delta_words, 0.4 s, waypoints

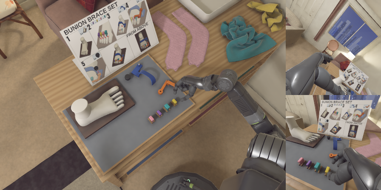R 163 947 426, -45 82 -36, -63 0 78, 16, tips 15 25 124, 15 68 125, 6 44 74, -10 40 66, -22 39 60. L -303 641 -35, 38 21 90, 92 -1 -38, 96, tips 15 12 123, 21 -106 124, 4 -106 125, -13 -107 122, -28 -104 102. Base. Camera 1019, 0 91 41, 100 0 0

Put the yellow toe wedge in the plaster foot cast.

R left 11 down 27 near 10 tipaway 0 close 3t500503500i500497500m500500500r500501500l500500500 L right 0 B500500500
